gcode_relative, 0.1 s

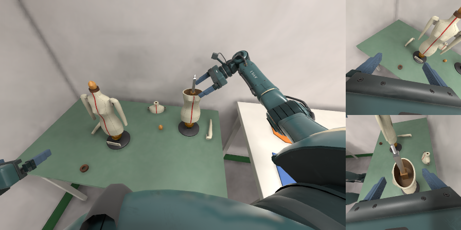R 583 -350 1027, 24 73 -64, 95 -32 0, 97. L 442 314 1027, 82 -8 -57, -9 -100 1, 110. Base. Head -21 45. Camera 105 -29 1402, 66 -25 -71, -36 -93 0

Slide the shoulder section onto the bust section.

T1 G91 G1 X-10.9 Y-7.8 Z9.8 A0.3 B-0.7 C-0.5 S97.4
